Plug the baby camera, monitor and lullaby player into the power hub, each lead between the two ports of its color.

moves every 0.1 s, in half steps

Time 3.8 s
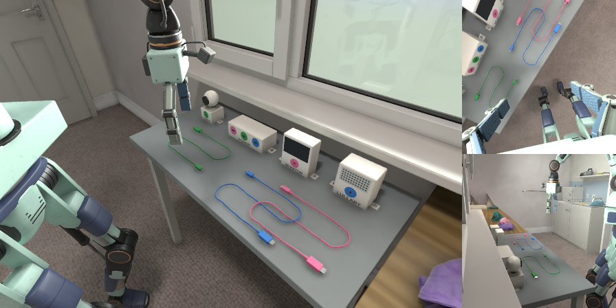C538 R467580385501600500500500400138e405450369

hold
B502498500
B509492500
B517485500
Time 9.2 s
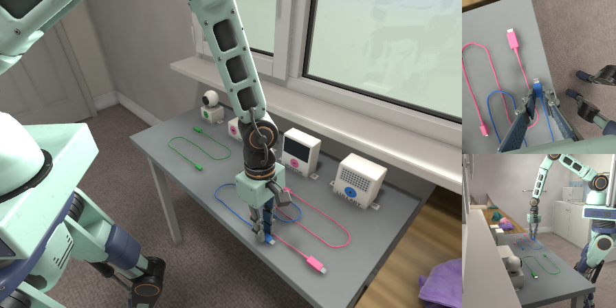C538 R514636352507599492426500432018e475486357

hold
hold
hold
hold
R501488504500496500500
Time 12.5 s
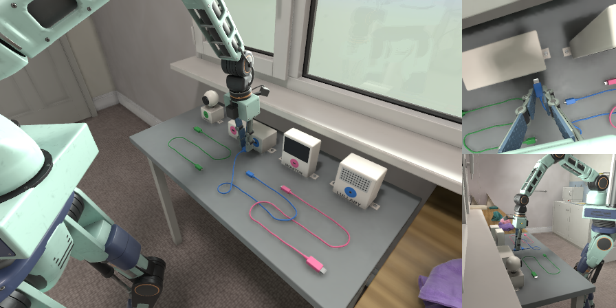C538 R505629433508599507567500426018e466493382

hold
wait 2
R503500505
R509500510
R511500514
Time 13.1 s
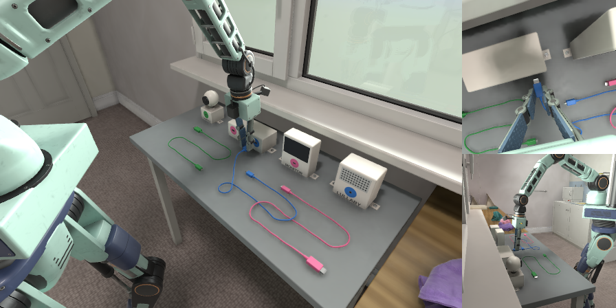C538 R506629434507599507567500426018e466494382

R514498515
R511498514
R511498514
R513498513
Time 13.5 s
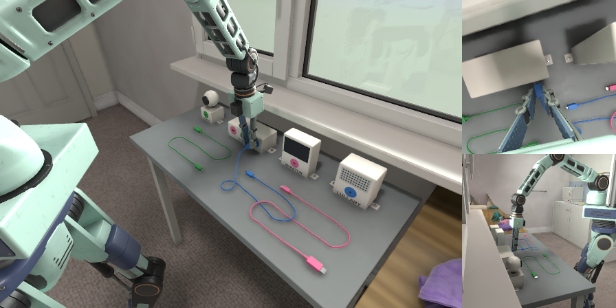C538 R509628437507600506567500426018e467496383

R516498515
R519496518
R521496518
hold
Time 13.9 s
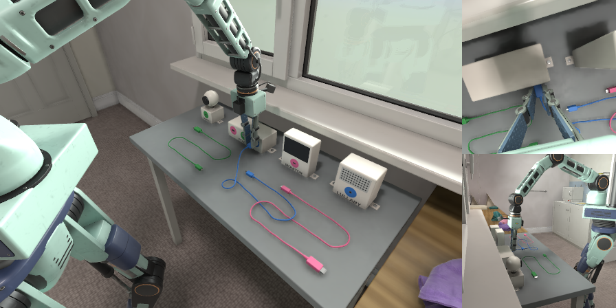C538 R510628438506600505568500426018e468499383

hold
R508498508
R500500500
R498500499
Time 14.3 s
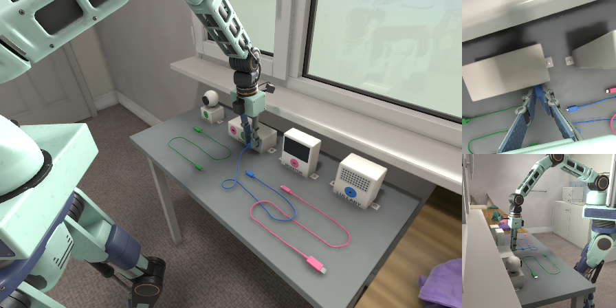C538 R510628438506600506567500426018e467497383

hold
hold
R500500500500500500518
hold
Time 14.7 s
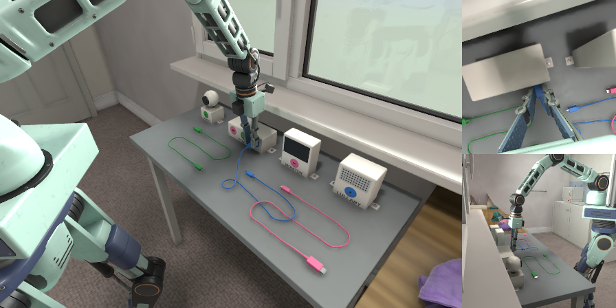C538 R510628438508599507567500426018e467497383

hold
hold
hold
hold
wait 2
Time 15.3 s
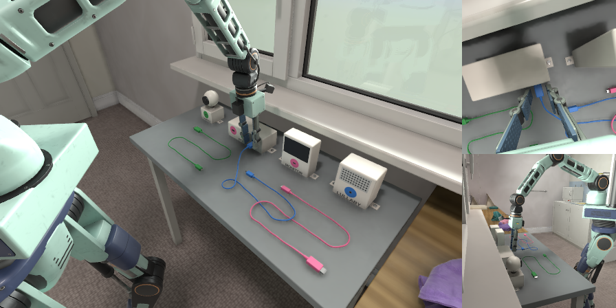C538 R510628438508599507567500426036e467497383

R495492495
R489484490
R485478487500502500500
R480476484500508500500
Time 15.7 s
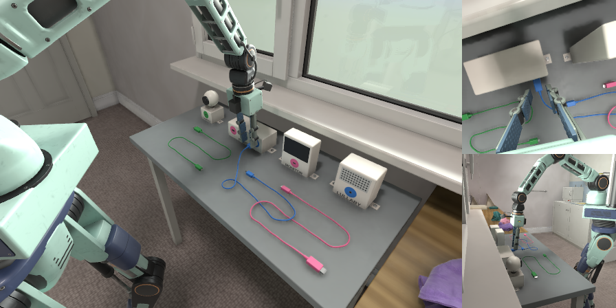C538 R507625436508599507566500425036e466493382

R476478485500518498500
R474482484500528498500
R470486485500534498500
R470488485500536498500
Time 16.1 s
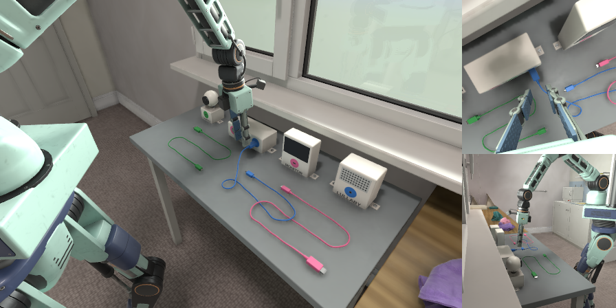C538 R501621432511599505549499413036e459486383

R468492487499536496500
R466494487497536497500
R466496487500536498500
R466500487500536498500
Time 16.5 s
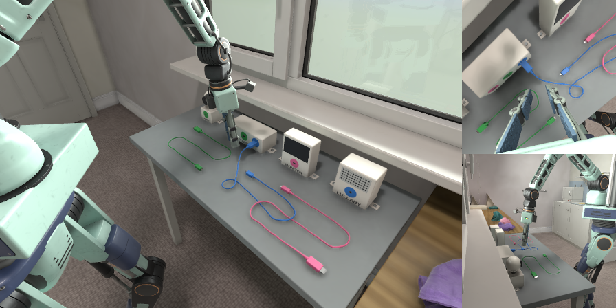C538 R494620429514599502523499403036e450481388

R466502487500534498500
R463504490500536498500e466494520
R465504490500536498500e464496521
R465506490497536497500e462498523
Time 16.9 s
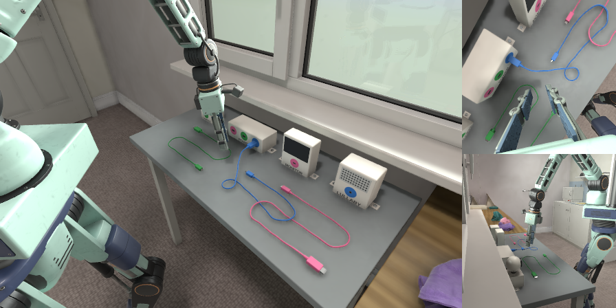C538 R486621427515599498496499400036e442479392

R465506490497536497500e462500523
R465506490500536498500e462500521
R465508490500536498500e462502521
R467508491499534496500
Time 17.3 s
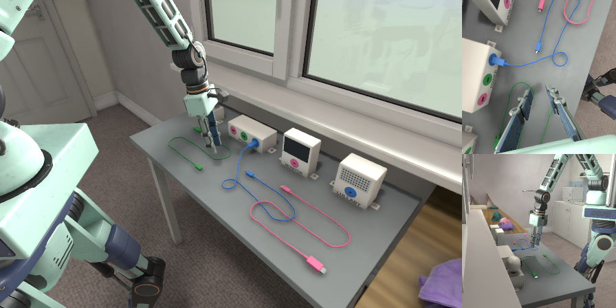C538 R478622425516598493469498405036e434479397

R467510491499536496500
R467510489500536498500
R465512490500536498500
R465512492500536498500
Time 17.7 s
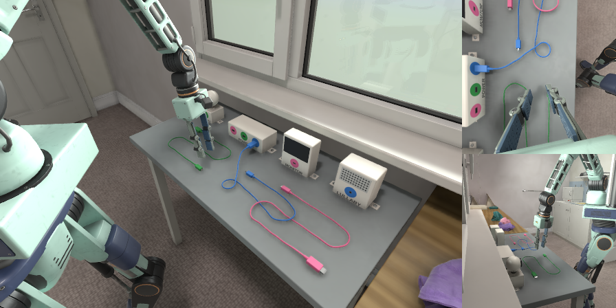C538 R471625423515598489445499417036e427481401

R467516491500534498500
R471516490500532498500
R475516491500526498500
R481514496500518498500
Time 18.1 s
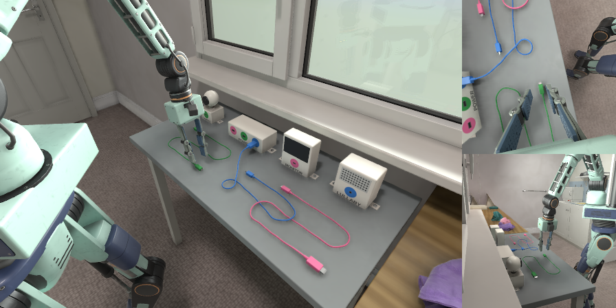C538 R465628421514598485428500431036e421483405

R489510498
R496504499500502500500
hold
R500500500
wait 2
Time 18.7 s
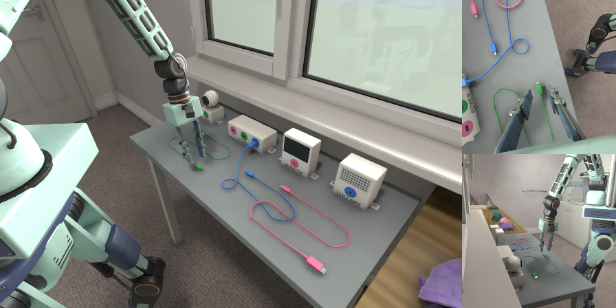C538 R464629421514598485426500433036e420484406

R500510500
R499522502
R499534502500498500500
R499536502
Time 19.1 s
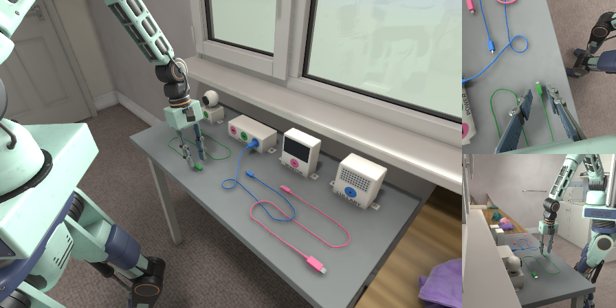C538 R464633422514598485427500432036e421488407

R498530500
R500520502502498500500
hold
R500504500
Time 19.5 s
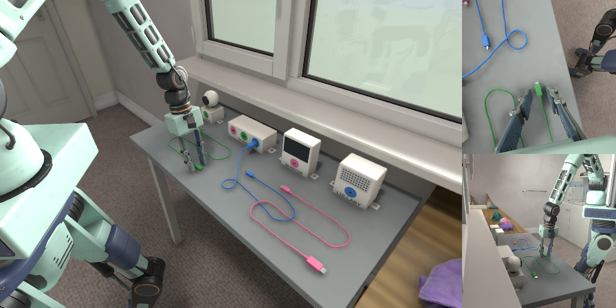C538 R464638422514598486427501431036e422491409

hold
hold
R500504500500500500490
R500502500500500500490
R500502500500500498490
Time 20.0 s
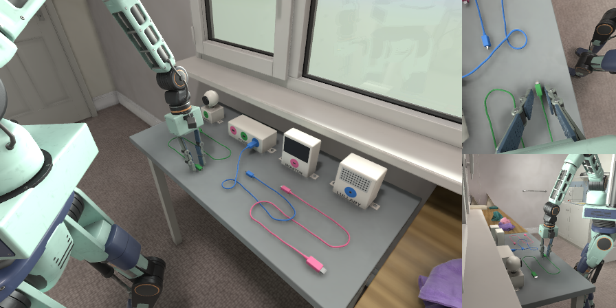C538 R464638422514598486427501431025e422491409

R500502500500500498471
R500502500500500500500
hold
hold
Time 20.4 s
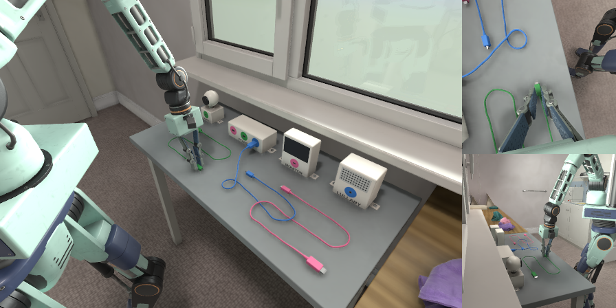C538 R464638422515598486427501431012e422491409

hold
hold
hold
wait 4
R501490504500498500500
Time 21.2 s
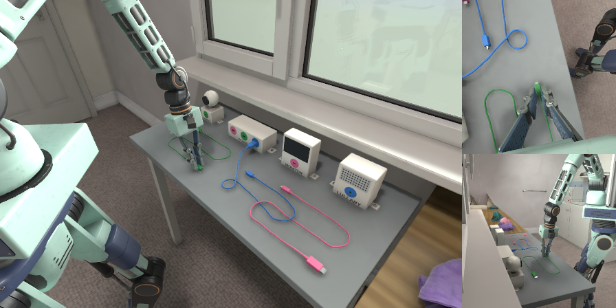C538 R464638422515598486427501431012e422491409

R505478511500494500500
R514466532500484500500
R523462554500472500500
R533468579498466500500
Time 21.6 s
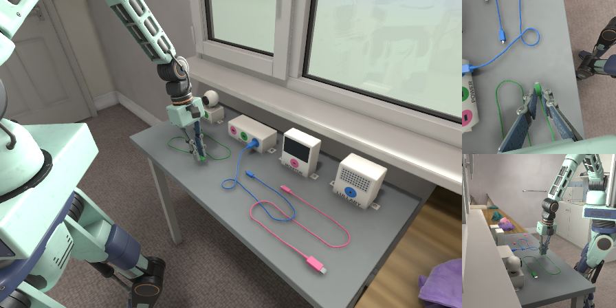C538 R466631428516598488436501423013e421488407

R539482596500464500500
R535494607500464500500
R526500609502462500500
R503500610502462500500
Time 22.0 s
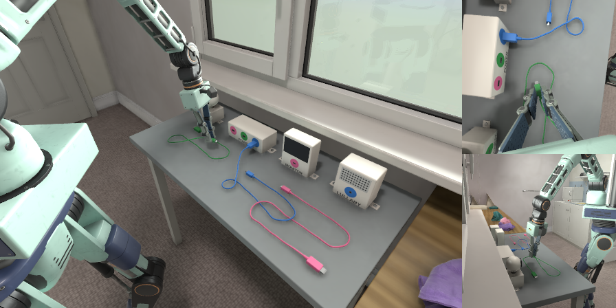C538 R473629448518598491456500410013e425495410

R480500605502464500500
R455500599501462498500
R443502588502462500500
R444502567502464500500
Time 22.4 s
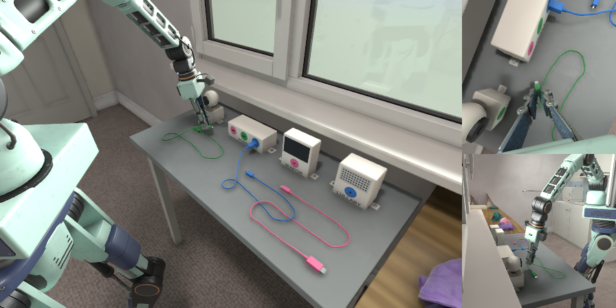C538 R466629472521598497486500401012e421503414

R453500554502462500500
R463500544502462500500
R473500533500464502500
R482502527500464502500
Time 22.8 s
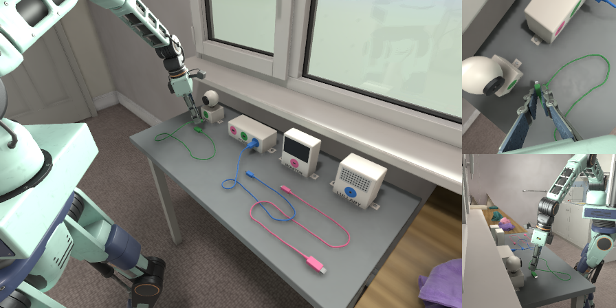C538 R457629481521598503514500401012e419505416

R489502523500462500500
R492504518500462500500
R495504515502464500500
R498504511502464501500
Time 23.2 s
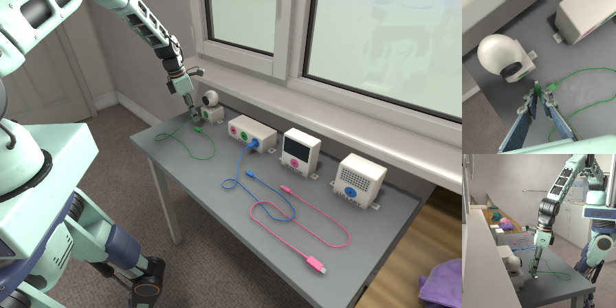C538 R455630486519598509541500409012e421505415

R500504510500464502500
R504502509500466500500
R504504509500468500500
R504504507500478500500
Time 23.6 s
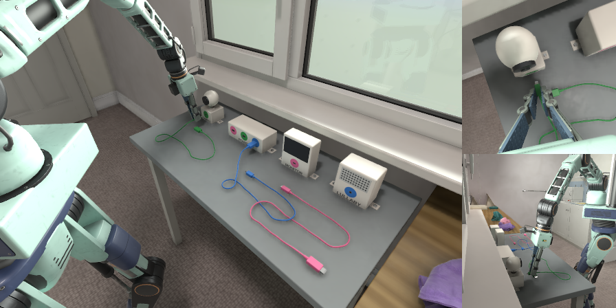C538 R456630488516598514564501423012e427505414

R505504505500488500500
hold
hold
R500500500
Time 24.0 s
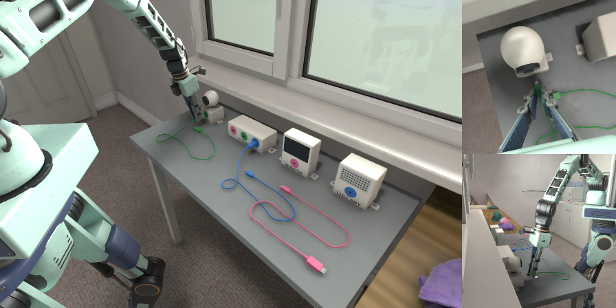C538 R456631489515598515568501426012e428506413

hold
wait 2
R505500505
R511498510
R513498511
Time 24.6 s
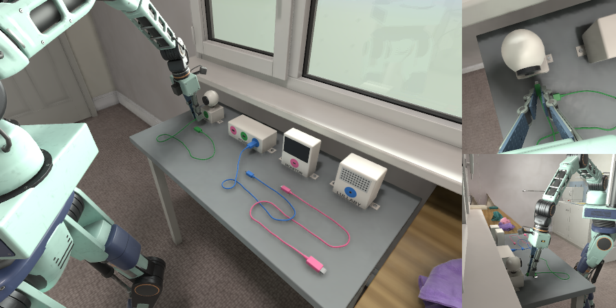C538 R457631490515598515568500426012e429507414

R513498513
R513498513
R515498511
R515496513
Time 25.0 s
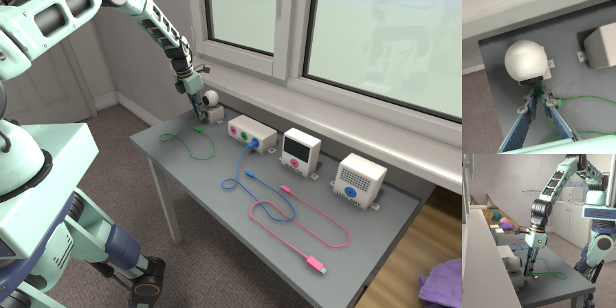C538 R460631492515598514568500426012e430510414

R519496512
R522496515
R525496517
R522496515
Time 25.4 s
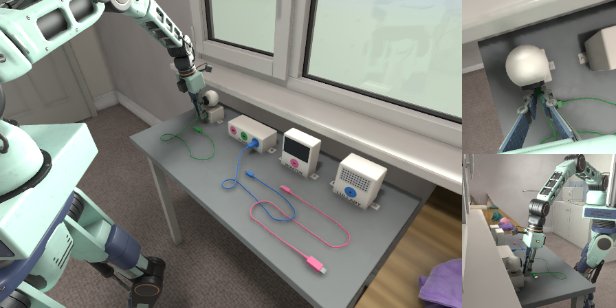C538 R461630493514598513568500427012e432512414

hold
hold
R510498506
R500500500
